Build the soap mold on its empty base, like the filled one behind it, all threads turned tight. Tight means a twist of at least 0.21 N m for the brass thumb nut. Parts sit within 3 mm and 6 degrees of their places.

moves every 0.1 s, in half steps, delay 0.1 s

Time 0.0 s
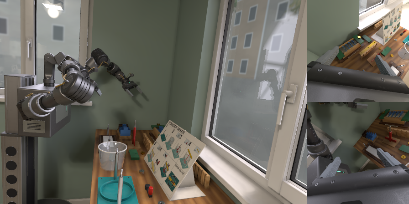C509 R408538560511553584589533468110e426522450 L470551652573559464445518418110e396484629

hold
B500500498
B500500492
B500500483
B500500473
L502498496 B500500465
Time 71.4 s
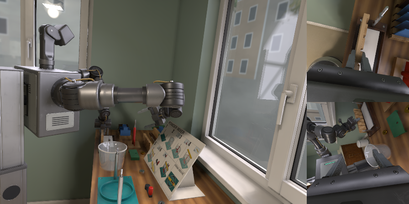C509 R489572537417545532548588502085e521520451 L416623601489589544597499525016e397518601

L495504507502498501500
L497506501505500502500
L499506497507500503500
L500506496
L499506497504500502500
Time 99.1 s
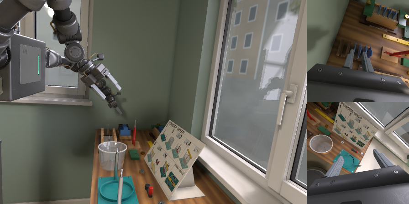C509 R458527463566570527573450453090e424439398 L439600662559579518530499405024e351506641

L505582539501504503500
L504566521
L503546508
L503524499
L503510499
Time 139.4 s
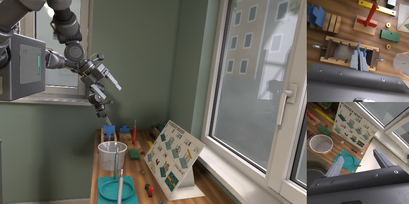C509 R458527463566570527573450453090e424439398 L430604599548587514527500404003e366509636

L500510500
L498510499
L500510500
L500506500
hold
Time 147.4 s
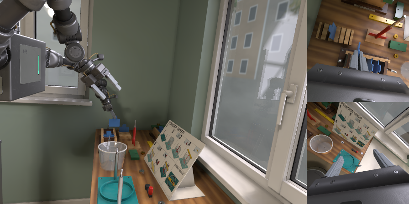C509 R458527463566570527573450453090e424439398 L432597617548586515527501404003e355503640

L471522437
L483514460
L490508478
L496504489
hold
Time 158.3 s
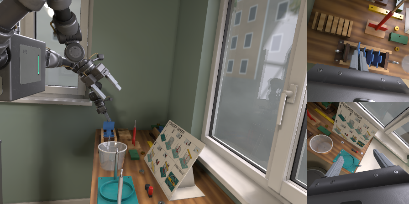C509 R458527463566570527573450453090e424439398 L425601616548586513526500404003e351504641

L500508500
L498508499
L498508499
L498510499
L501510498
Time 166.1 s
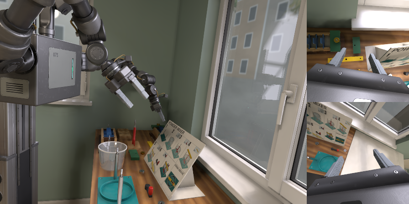C509 R490528431570571509558450436090e440439377 L524581588550586501502500400070e444496623

L503524499501496498500
L514554497501494498500
L524586495502488496500
L531604494501484492500
L531616494502480490500
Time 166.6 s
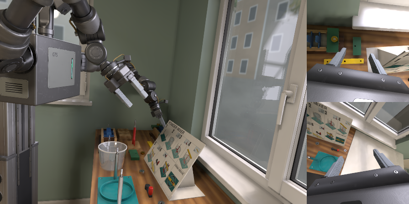C509 R490527431570570509558450436090e440439377 L528597587553585505509500400070e450505618

L530620496502478490500e543574447
L527614494500480489500e541576441
L524600495500484489500
L519576495501490492500
L514550497502494495500
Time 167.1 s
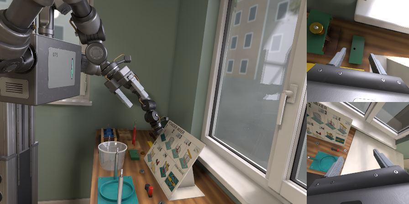C509 R490527431570570509558450436090e440439377 L535624586558581514524500403070e458523604

L507528499
L503512499
L500504500498498499500
L500500500
L500500500500500500500
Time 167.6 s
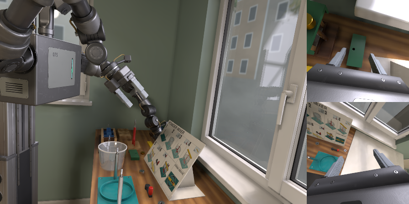C509 R490527431570570509558450436090e440439377 L536628586558580515526500403070e459526602

hold
hold
L511514505
L520528509
L523534508
L521528507500498500500
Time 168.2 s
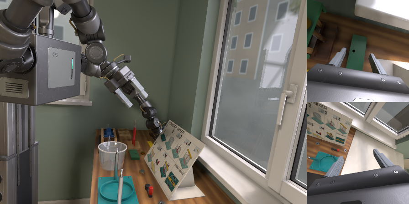C509 R490527431570570509558450436090e440439377 L539632587558580516526500403070e460530598

L516520503
L509516504
hold
L502502501
hold
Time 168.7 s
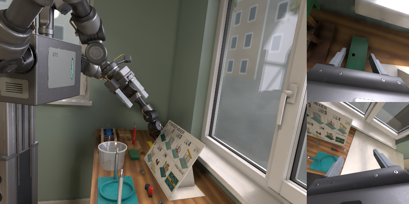C509 R490527431570570509558450436090e440439377 L542636588558580516527500404070e461533594

L500500500500500500460
L500500500500500500460
L500500500500500500460
L498500499500500500460
L498498499500500500490
L500498500500500500490
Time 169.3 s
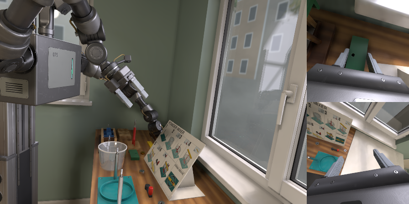C509 R490527431570570509558450436090e440439377 L541636588558580516527500404053e461533594

L502498501500500500490
L500500500
hold
hold
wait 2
L500482500
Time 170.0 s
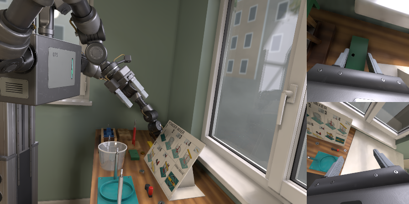C509 R490527431570570509558450436090e440439377 L542636588558580516527500404053e461534594

L500462500500502500500
L501442498500506500500
L499428497500510500500
L501410498500516500500e491430546
L501398498499522502500
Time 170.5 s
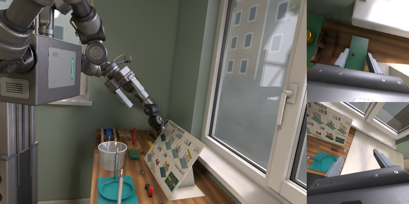C509 R490527431570570509558450436090e440439377 L542621587559580512520500402053e460522603

L502390496499524502500
L500390496500524500500
L500400496500522500500
L499416497500518500500
L501436498500512500500
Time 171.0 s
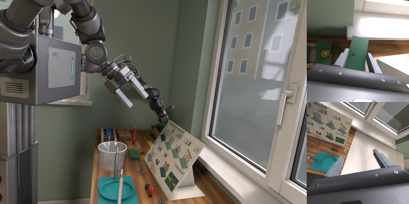C509 R490527431570570509558450436090e440439377 L542595586560580500500500400053e454505614

L501452498501508498500
L501474498
L500490500500502500500
hold
hold
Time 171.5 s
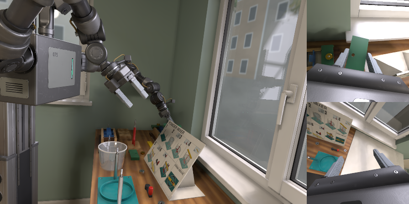C509 R490527431570570509558450436090e440439377 L542588586560580498496500400053e452502616

hold
B500500506
B500500513
B500500515
B498500511
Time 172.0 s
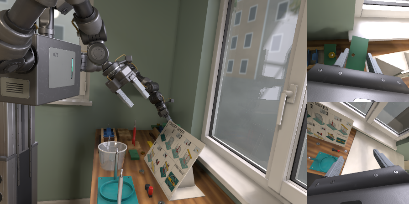C509 R491527434570570511560450437090e443439379 L539588591560580500499500400053e449502618

L500500500 B488500517
L498498499 B474499532
R492496499 B461498551
R482492505 L482490507 B453497562
B451497562
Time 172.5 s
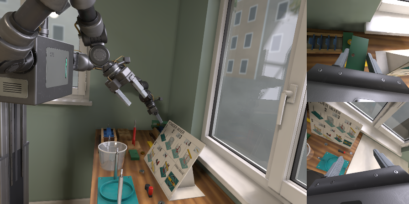C509 R483528451568571520568451446090e441439390 L509589613559580508512501401053e415502628

R489494504 B456498556
B466498542
L516502489 B481499525
hold
R513506495 L515504496e511490496
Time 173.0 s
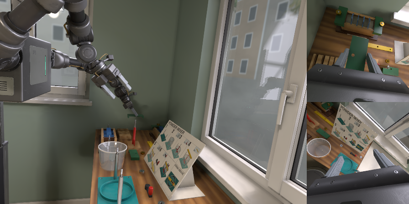C509 R469527468565570529574450455090e438439402 L473588632559580515525500403053e380502634

Le508492497
hold
hold
hold
hold
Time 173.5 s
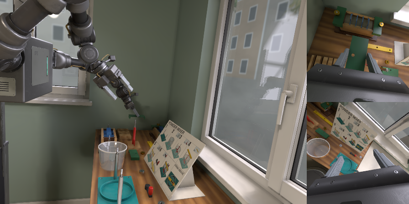C509 R469527467565570529574450455090e437439401 L475588631558580515525500403053e382501634

hold
hold
hold
L472504499
L445510500
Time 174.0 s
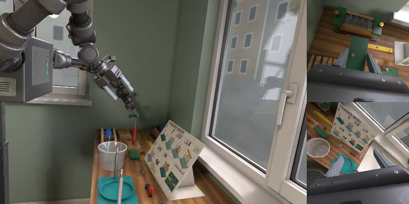C509 R470527467565571529574450455090e437439401 L474589631558580515525500403053e381501634

L419518502
L403524501
L391530500
L384534502
L382536501
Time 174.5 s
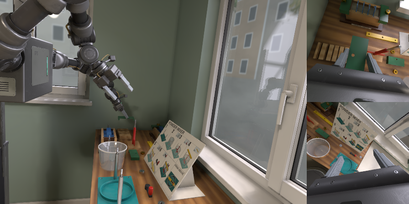C509 R470527467565571529574450455090e437440401 L449596632558580516525501403053e360504641

L386538501500498500500
L395542500
L412540501
L438536501
L462530501
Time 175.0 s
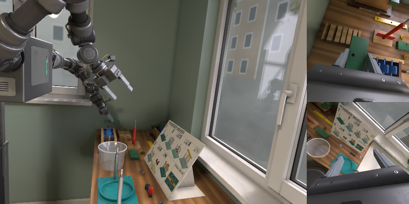C509 R470527467565570529574450455090e437440401 L424606632558580516526501403053e342506643

L485520500
L496510498
L499504497
hold
hold
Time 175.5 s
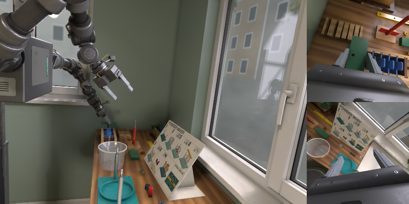C509 R470527467565570529574450455090e437439401 L422609632558580516526501403053e342507643

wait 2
L500500500
L498502499498500499500
L496504498
L494506499
L496506498
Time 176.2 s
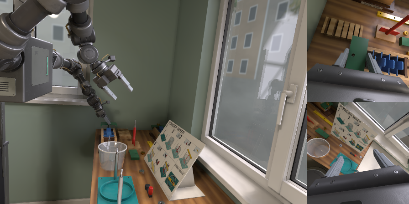C509 R470527467565570529574450455090e437439401 L421610632558580515526500403053e342507643

L496508498
L499510497
L500510500
L500510500
L500510500
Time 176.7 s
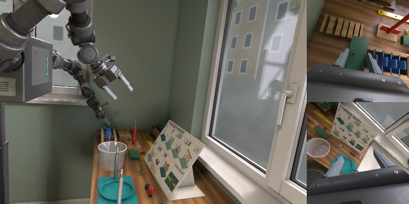C509 R470527467565570529574450455090e437439401 L421613632558580515526500403053e343509643

L500510500
L500510500
L498510499
L498510499
L500508500
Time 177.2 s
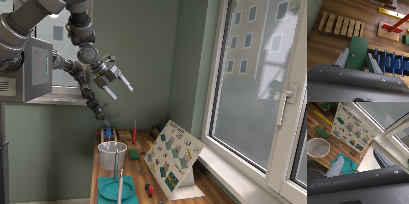C509 R470527467565570529574450455090e437439401 L421616632558580515526500403053e345510642

L500508500
L500510500
L500512500e501512498
L500510500
hold
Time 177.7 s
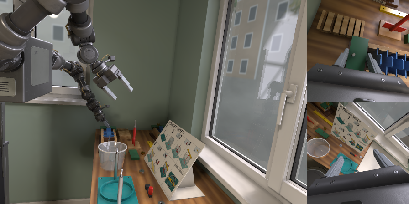C509 R470527467565570529574450455090e437440401 L421618632558580515526500403053e346512642

L500500500
hold
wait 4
L498500499500500500510
hold
hold
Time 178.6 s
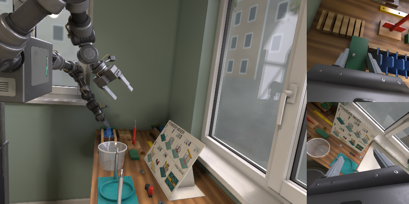C509 R470527467565570529574450455090e437440401 L421618632558580515526500403062e346512642

hold
L498496499
L489484495
L481468494498498499500
L479452493495494502500
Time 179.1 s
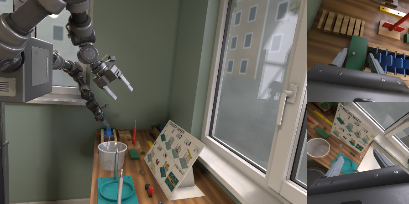C509 R470527467565570529574450455090e437440401 L419615631558580515526499404063e342510642

L486436492489488504507
L508418491482478507500
L531406489476468511500
L553402479473462512500
L568414464472458514500
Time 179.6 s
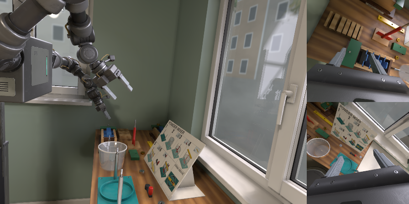C509 R470527467565570529574450455090e437440401 L423594628550586513547486413070e338503643

L580452441472456514500e624488495
L586488422474456515500
L588518409476456516500
L583536405478454516500
L576546406479454517500
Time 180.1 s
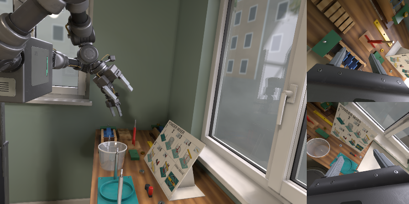C509 R470527467565570529574450455090e437440401 L444592608534594509579477443070e375503637

L571548407480454515500
L569552408482454516500
L571552407485454515500e615532411
L573552408486452516500
L572552409486452516500
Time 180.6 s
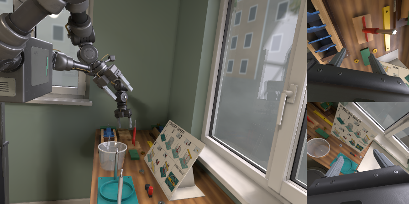C509 R470527467565570529574450455090e437439401 L462605584516599505597485484070e407512614

L570556410488452517500
L565560417491454516500
L555564430494460515500
L540564448495466511500
L524554471497478507500
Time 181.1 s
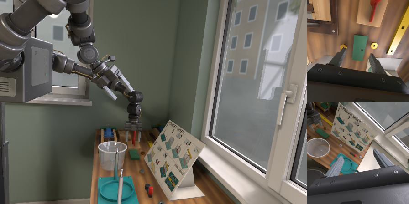C509 R470527467565570529574450455090e437440401 L477621564501600500597499522070e425525581

L511540490
L505522498500498500500
L502512501
hold
hold
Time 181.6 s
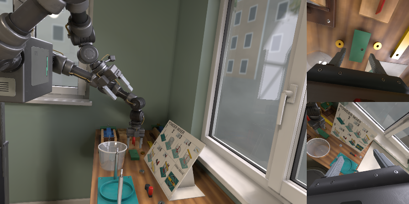C509 R470527467565570529574450455090e437440401 L479627562500600499596501527070e426529572

hold
hold
hold
L502518501
L503538499503500499500
L501544498
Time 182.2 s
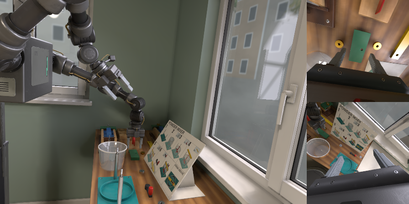C509 R470527467565570529574450455090e437440401 L479629562500600499596501526070e426531568

L503538499
L502528501e497524446
L501520498e497518462
Le498510480
L500504500
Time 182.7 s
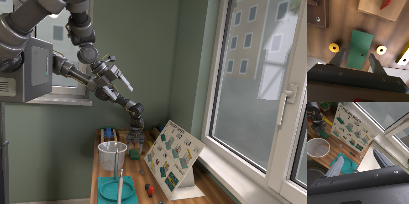C509 R470527467565570529574450455090e437440401 L479637562500600501596500526070e426537557

hold
hold
hold
L500500500500500500460
L499500502500500500460
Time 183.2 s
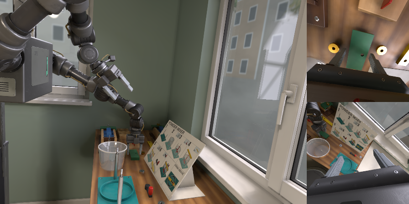C509 R470527467565570529574450455090e437440401 L480637562500600501596500526070e426537556

L500500500500500500460
L500500500500500500460
L500500500500500500490
L500500500500500500490
L500500500500500500490
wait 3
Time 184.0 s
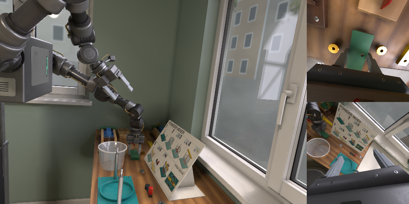C509 R470527467565570529574450455090e437440401 L480637562500600501596500526053e426537556

hold
L497482501500502500500
L497462501500506500500
L498438504500520500500
L490428502500534500500
L479420504498550499500
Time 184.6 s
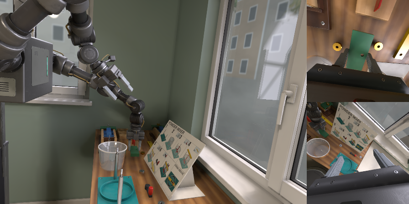C509 R470527467565570529574450455090e437440401 L479627563500600501599499513053e426528573

L465420506497560501500
L451430511499566502500
L442442514501568503500
L435456515499568502500
L429466517499566502500
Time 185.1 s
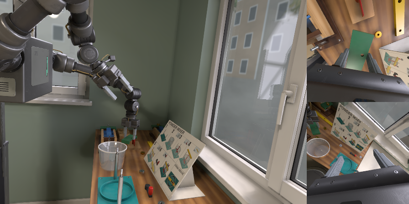C509 R470527467565570529574450455090e437440401 L467610566501600501590500457053e421515596

L427476518499568502500e464468563
L422482518499568502500e464468558
L418488519500566500500
L415492520500564500500
L418500519499558502500
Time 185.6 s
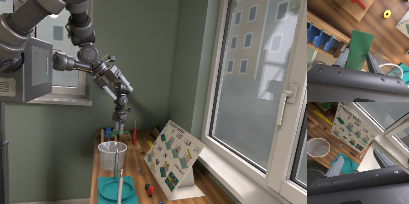C509 R470527467565570529574450455090e437440401 L446606571501600500550500413053e410509611

L428508519499548502500
L449520513500532500500
L471524507500516500500
L487518501
L496508500
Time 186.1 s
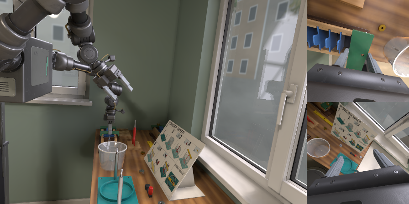C509 R470527467565570529574450455090e437440401 L435610574501600500526500404053e404511617

L500502500500500500500
hold
hold
hold
L500500500
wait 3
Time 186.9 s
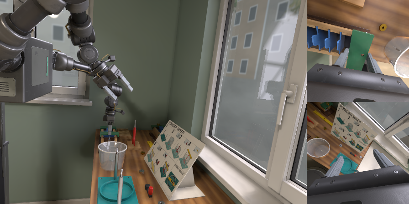C509 R470527467565570529574450455090e437440401 L435610574501600500526500404053e404511617

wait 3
L500500500
L501504498
L501506498
L501508498
L500508500
L500508500
L500508500502500501500
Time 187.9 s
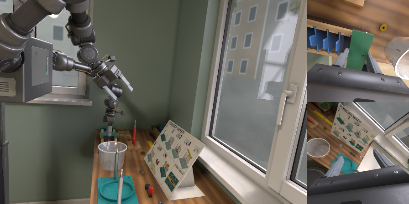C509 R470527467565570529574450455090e437440401 L435612574501600500526500404053e404512617

L500510500
L500510500
L500510500
L500510500
L498510499
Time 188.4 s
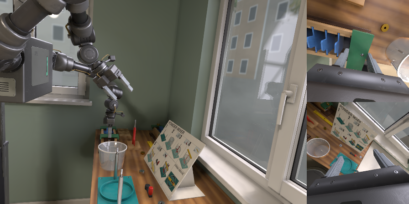C509 R470527467565570529574450455090e437440401 L435615574500600501526501404053e405514616

L498510499
L500510500
L500510500
L500510500
L500510500
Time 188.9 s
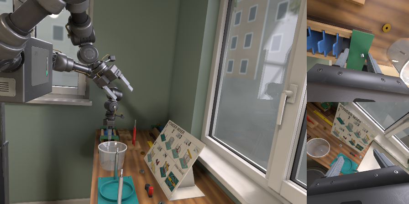C509 R470527467565570529574450455090e437440401 L435618574500600501526500404053e405516615

L500510500
L500508500
L500498500
hold
hold
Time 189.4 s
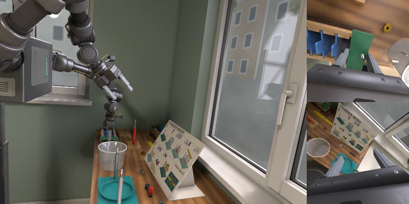C509 R470527467565570529574450455090e437440401 L435619574500600500526500404053e405517615

L500500500
hold
hold
L500500500500500500510
hold
